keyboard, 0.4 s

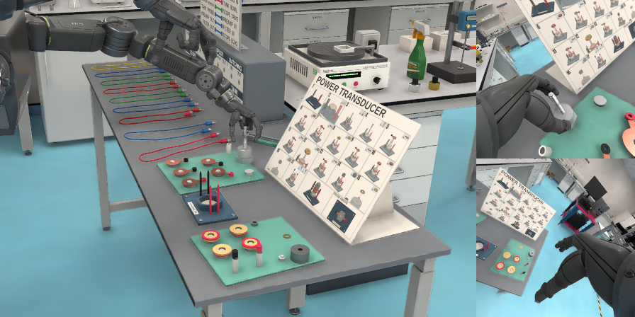R -96 293 1087, 0 100 0, 98 0 18, 81, tips 13 -11 103, 20 89 104, 5 90 105, -8 34 56, -18 32 50. L 32 674 1636, 5 94 -35, -99 0 -13, 52, tips 13 -7 104, 20 -71 105, 5 -72 105, -8 -34 55, -18 -33 50. Base. Camera 753, 1 41 91, 100 -2 0

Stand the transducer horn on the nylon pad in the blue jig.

L> f19
